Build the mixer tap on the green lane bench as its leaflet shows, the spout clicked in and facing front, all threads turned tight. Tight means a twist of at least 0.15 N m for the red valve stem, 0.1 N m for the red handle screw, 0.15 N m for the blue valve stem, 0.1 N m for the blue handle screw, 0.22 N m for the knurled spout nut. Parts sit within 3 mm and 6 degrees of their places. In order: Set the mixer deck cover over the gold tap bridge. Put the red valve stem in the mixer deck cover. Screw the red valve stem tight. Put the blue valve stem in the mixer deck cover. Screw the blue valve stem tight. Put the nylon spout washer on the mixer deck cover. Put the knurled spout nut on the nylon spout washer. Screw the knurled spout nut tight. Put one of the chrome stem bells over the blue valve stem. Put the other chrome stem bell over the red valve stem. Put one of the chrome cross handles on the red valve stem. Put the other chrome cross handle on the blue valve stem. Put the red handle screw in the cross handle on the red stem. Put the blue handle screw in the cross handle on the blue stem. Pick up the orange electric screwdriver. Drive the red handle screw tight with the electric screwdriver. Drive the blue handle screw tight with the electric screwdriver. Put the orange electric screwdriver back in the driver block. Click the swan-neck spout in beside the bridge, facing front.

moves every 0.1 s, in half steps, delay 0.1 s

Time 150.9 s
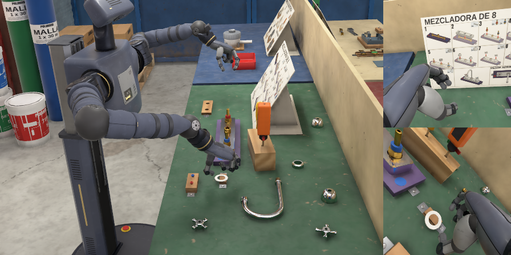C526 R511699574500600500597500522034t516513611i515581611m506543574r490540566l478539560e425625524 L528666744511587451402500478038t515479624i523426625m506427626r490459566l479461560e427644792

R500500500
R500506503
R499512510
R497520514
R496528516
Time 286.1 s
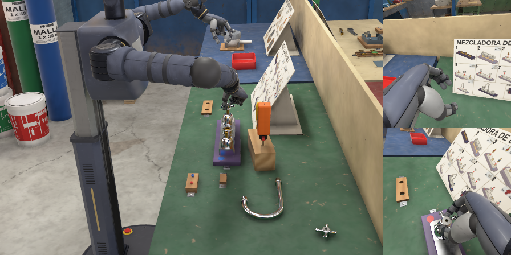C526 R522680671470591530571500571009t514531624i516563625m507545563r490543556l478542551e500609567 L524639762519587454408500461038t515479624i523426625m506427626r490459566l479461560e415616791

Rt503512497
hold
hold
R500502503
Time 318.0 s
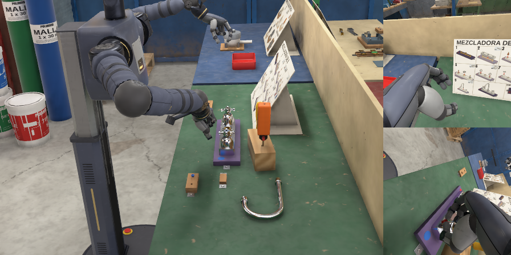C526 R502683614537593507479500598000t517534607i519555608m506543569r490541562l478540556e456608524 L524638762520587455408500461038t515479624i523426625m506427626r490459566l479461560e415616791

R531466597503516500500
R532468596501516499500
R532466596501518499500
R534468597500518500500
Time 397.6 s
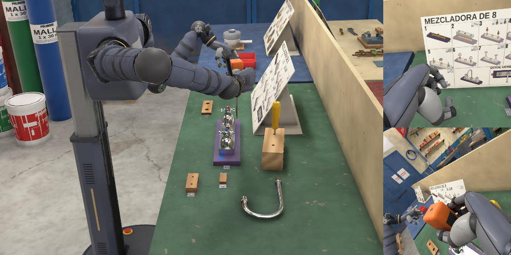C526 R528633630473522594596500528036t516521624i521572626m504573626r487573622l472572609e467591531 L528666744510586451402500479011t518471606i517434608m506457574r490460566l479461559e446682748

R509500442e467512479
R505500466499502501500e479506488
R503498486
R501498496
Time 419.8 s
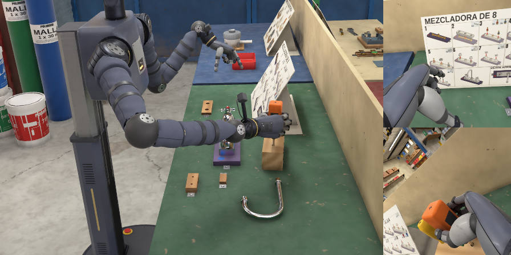C526 R558664606526523594596499474036t520522624i521572626m503573625r487572622l473571609e456635528 L529666744510586451402500479072t515513623i515395624m506456574r490460566l479461559e445681748

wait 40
Rt505533488r500495499l499498500
hold
hold
hold
hold
hold
hold
hold
hold
Rt504533488l501497500
hold
hold
hold
hold
hold
hold
hold
hold
hold
hold
hold
hold
Rt504531489i500483496l500498500
R497500500501500501500t502516496i500492498m500497499r500498499l500499500
Rt500499500i499500500m500501500r500501500l500501500
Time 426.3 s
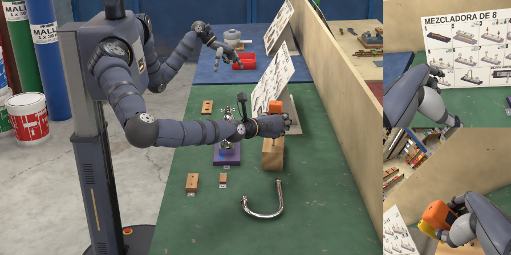C526 R558664606526523594597499474036t520522624i521572626m503573625r486572622l473571609e456634528 L529666744510586451402500479072t515513623i515395624m506456574r490460566l479461559e445681748

Rt500499500i499502500m500502500r500502500l500502500
Rt500498500i500503500m500503500r500503500l500503500
R500498500500500500500t501497500i500504500m500504500r500504500l500504500
R500500500t499491500i500508500m500508500r500508500l500509500
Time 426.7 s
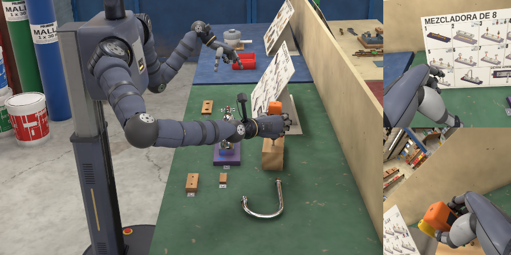C526 R558664606526522594597500474041t519519624i521575626m503575625r486574622l473573609e456634528 L528666744510586451402500479072t515513623i515395624m506456574r490460566l479461559e445681748

Rt498486500i500513500m500514500r501514500l500514500
Rt497489500i500510500m501510500
Rt497494500
hold
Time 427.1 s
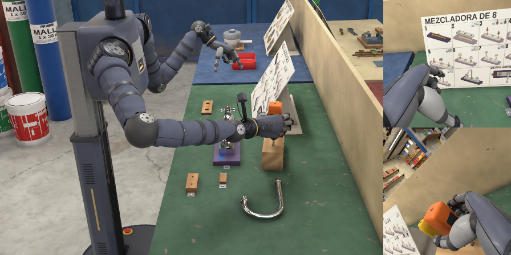C526 R558664606526522594597500474066t518507625i521587626m504588625r487587622l472588609e456634528 L528666744511586451402500479072t515513623i515395624m506456574r490460566l479461559e445681748

R498498493l500502499
R496494485t499500500
R491486469l500501500
R487474451l500501500
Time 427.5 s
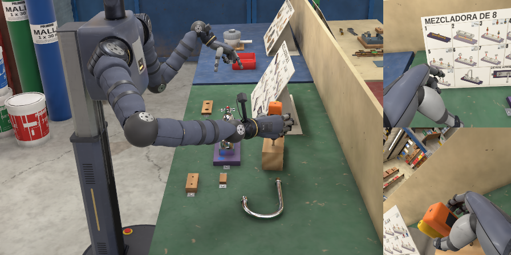C526 R557664604526522594596500474068t516505625i521588626m504588625r487589622l473590609e455633527 L528666744510586451402500479072t515513623i515395624m506456574r490460566l479461559e445681748

R484470439496502501500
R484468437489502503500
R485474452480502506500r500499500
R491480472475504509500
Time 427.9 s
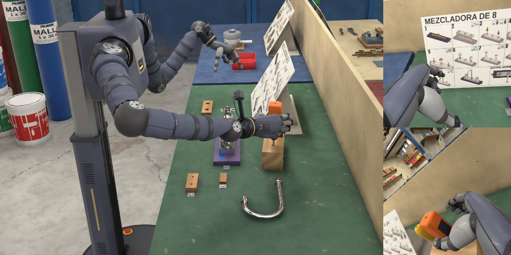C526 R554658592526526593596500473068t515505624i521588626m504588625r487589622l473590609e450621522 L528666744511586451402500479072t515513623i515395624m506456574r490460566l479461559e445681748

R496488487472504509500
R494490489469504509500
R489494489466506509500
R484498485465506510500
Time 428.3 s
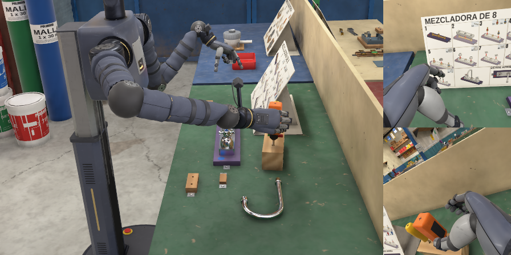C526 R552656588527546585595501470068t515505624i521588626m504588625r487589622l473589609e450606521 L528666744511586451402500479072t515513623i515395624m506456574r490460566l479461559e445681748

R479502482468506510500
R471504472473506507500e480460500
R461508465479504507500e459502488
R457510461483502509500e447520482
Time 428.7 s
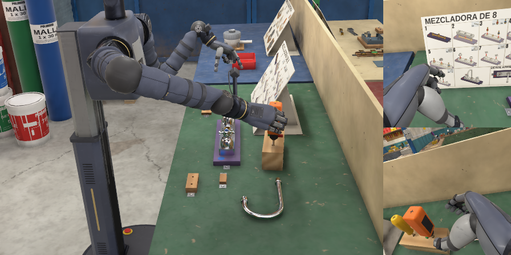C526 R548656583527565571593499465068t515505624i521588626m504588625r487589622l473589609e448593522 L529666744510586451402500479072t515513623i515395624m506456574r490460566l479461559e445681748

R444512448483502506500e423538478
R423518430480502506500e387572476
R407524421480502509500e365598486
R403524416480502509500e366594500
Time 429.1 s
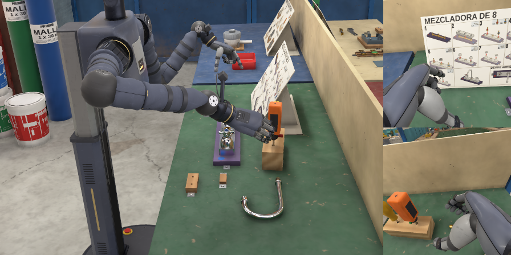C526 R535660571525576560592499462068t515505624i521588626m504588625r487589622l473589609e430602518 L529666744510586451402500479072t515513623i515395624m506456574r490460566l479461559e446681748

R411522422482502507500e384562513
R423520427482502507500e407530518
R444514446486502506500e434514516
R467508465490500504500
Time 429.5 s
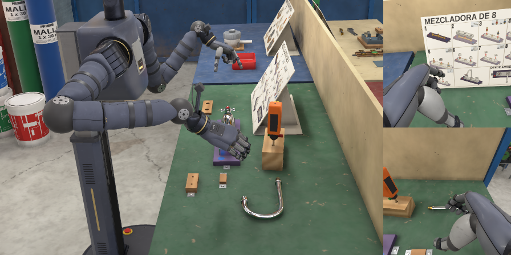C526 R516665554522584550592500460068t515505624i521588626m504588625r487589622l473589609e405616520 L528666744511586451402500479072t515513623i515395624m506456574r490460566l479461559e446681748

R483504480494500503500
hold
hold
hold
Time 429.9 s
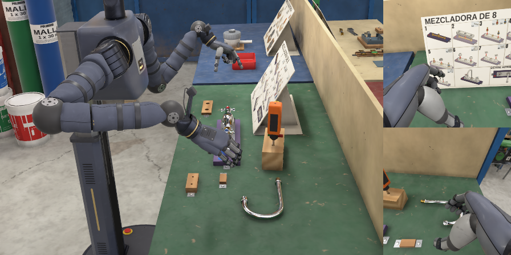C526 R511666549520587546592500460068t515505624i521588626m504588625r487589622l473589609e399618522 L528666744511586451402500479072t515513623i515395624m506456574r490460566l479461559e445681748

R500500500
hold
hold
R501502499
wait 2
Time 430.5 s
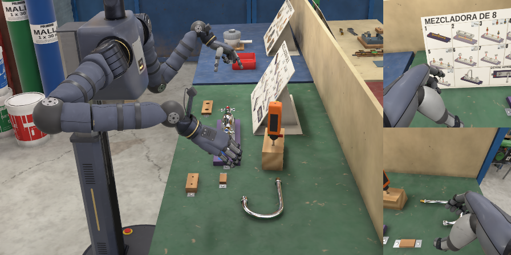C526 R511666549520587546592500460068t515505624i521588626m504588625r487589622l473589609e400617522 L528666744511586451402500479072t515513623i515395624m506456574r490460566l479461559e445681748

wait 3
Le489494514
Le467480543
Le450464566
Le446454576
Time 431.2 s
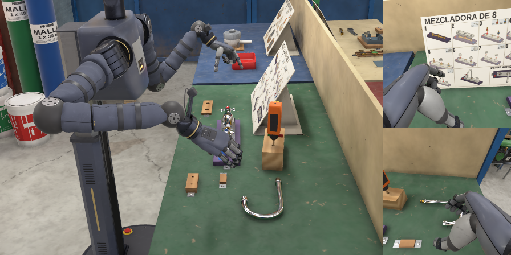C526 R511666549520587546592500460068t515505624i521588626m504588625r487589622l473589609e400617522 L529666744510586451402500479072t515513623i515395624m506456574r490460566l479461559e442679753

Le450446574
Le454440570
Le458432566
Le463428561
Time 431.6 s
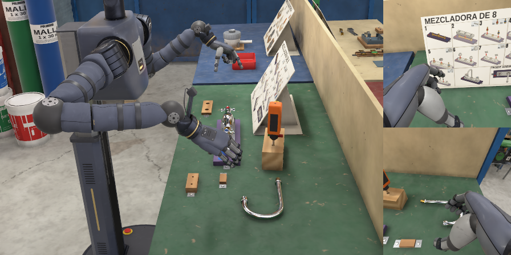C526 R511666549520587546592500460068t515505624i521588626m504588625r487589622l473589609e400617522 L528666744510587451402500479072t515513623i515395624m506456574r490460566l479461559e432668769

Le468424558
Le474422553
Le479420547
Le485420541
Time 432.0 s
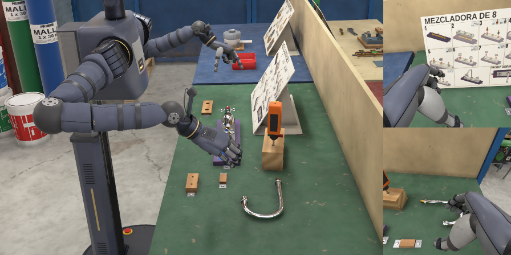C526 R511666549520587546592500460068t515505624i521588626m504588625r487589622l473589609e400617522 L528666744510586451402500479072t515513623i515395624m506456574r490460566l479461559e426651781

L500500500500498500500e491422535
Le495426528
Le500430523
Le504434518
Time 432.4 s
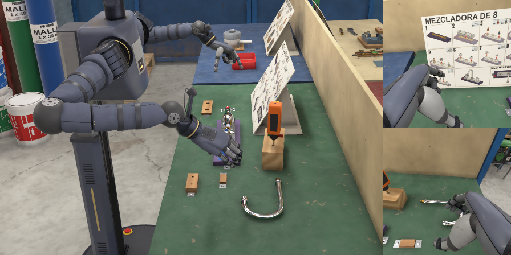C526 R511666549520587546592500460068t515505624i521588626m504588625r487589622l473589609e400618522 L528666744511586451402500478072t515513623i515395624m506456574r490460566l479461559e424635789

Le502442516
Le506448511
Le507460507
hold
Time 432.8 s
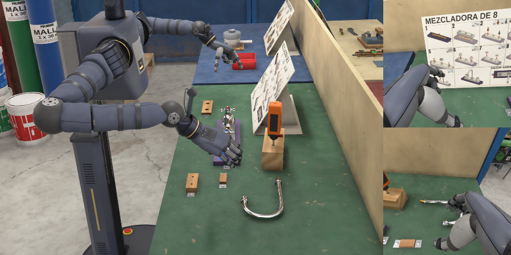C526 R511666549520587546592500460068t515505624i521588626m504588625r487589622l473589609e400618522 L528666744511586451402500478072t515513623i515395624m506456574r490460566l479461559e424622793

hold
hold
hold
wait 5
Le497516497
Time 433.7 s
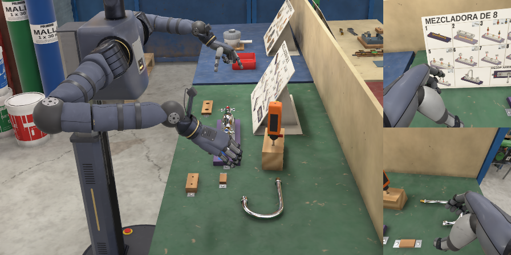C526 R511666549520587546592500460068t515505624i521588626m504588625r487589622l473589609e400617521 L528666744511586451402500478072t515513623i515395624m506456574r490460566l479461559e425619793

Le493528496
Le496536493
Le494540492
Le497544489
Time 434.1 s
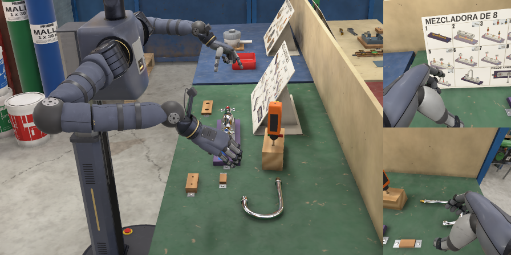C526 R511666549520587546592500460068t515505624i521588626m504588625r487589622l473589609e400618522 L528666744511586451402500478072t515513623i515395624m506456574r490460566l479461559e424624792

Le498546487
Le500546486
Le501552482
Le501556479
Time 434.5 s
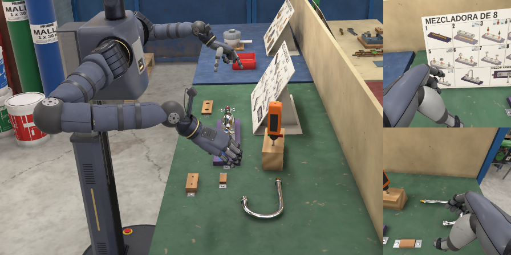C526 R511666549520587546592500460068t515505624i521588626m504588625r487589622l473589609e400618522 L528666744511586451402500478072t515513623i515395624m506456574r490460566l479461559e424634789

Le504558476
L500500497500502500500t500488502i500511502e508550477
L500502486500506500500t500482502i500517502e510528487
L500504469499512499500t500484501i500515501e510506498
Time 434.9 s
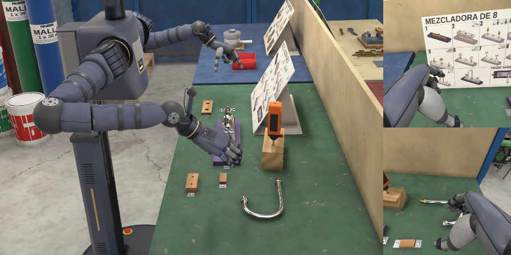C526 R511666549520587546592500460068t515505624i521588626m504588625r487589622l473589609e400618522 L528666744511586451402500479069t515510623i515397624m506456574r490460566l479461559e424646784

L496506443496520499500t500488500i500511500
L496508421494530500500t500488500i500510500
L496512401494540500500t500493500i500511500
L497514391492548500500t500494500i500504500
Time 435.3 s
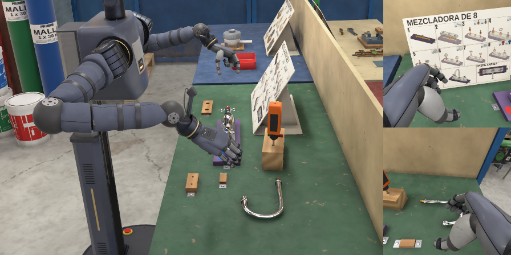C526 R511666549520587546592500460068t515505624i521588626m504588625r487589622l473589609e400618522 L527667732503585448400500493040t515491624i515416626m506456574r490460566l479461559e429645785

L497514388490550502500t500497500i500504500e575500500
L497514388490552502500e583530480
L497514385490552502500t500497500e590554459
L497514383489552503500i500505499
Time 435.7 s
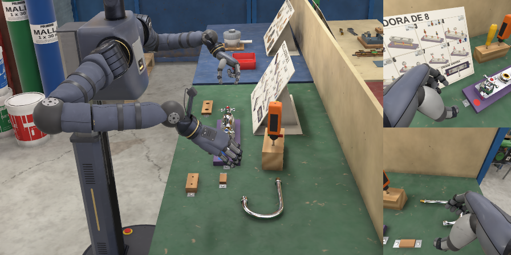C526 R511666549520587546592500460068t515505624i521588626m504588625r487589622l473589609e400618522 L525671708483582446404499529031t515485625i515423626m506456574r490460566l479461559e444645785

L497516383490550504500i500501500
L496516390493544504500
L497514408496532501500
L496512429496522501500
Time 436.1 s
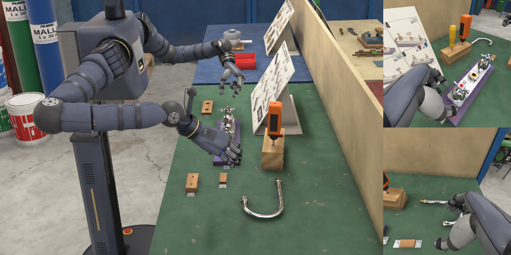C526 R511666549520587546592500460068t515505624i521588626m504588625r487589622l473589609e400618522 L524674684461578451421499562028t515483624i515424626m506456574r490460566l479461559e463658771

L497508452497512500500
L497506472497506500500
L498502487
L500500497500500500500
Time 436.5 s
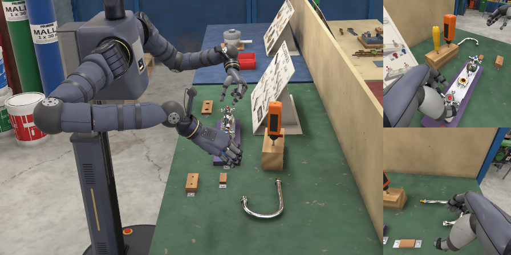C526 R511666549520587546592500460068t515505624i521588626m504588625r487589622l473589609e400618522 L523676673455577454429500570028t515483624i515424626m506456574r490460566l479461559e470663763

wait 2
L500500500
hold
L500504500
L500510500
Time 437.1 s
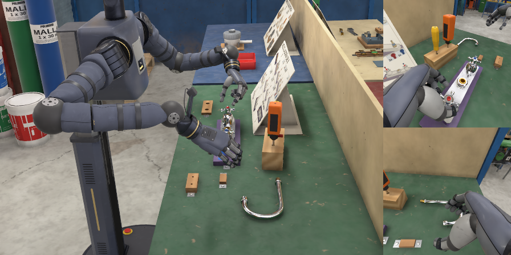C526 R511666549520587546592500460068t515505624i521588626m504588625r487589622l473589609e400618522 L523676672455577454429500570028t515483624i515424626m506456574r490460566l479461559e470663762

L500520500
L500526500
L499528501
L500528500
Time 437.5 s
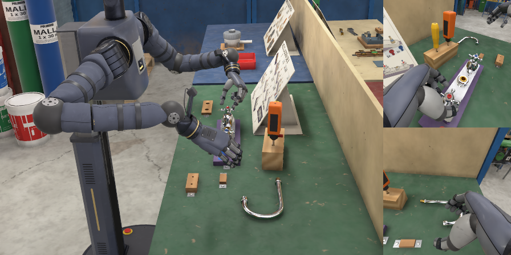C526 R511666549520587546592500460068t515505624i521588626m504588625r487589622l473589609e400618522 L523680672455577454429500570028t515483624i515424626m506456574r490460566l479461559e469664762

L500522500
L500514500
hold
hold
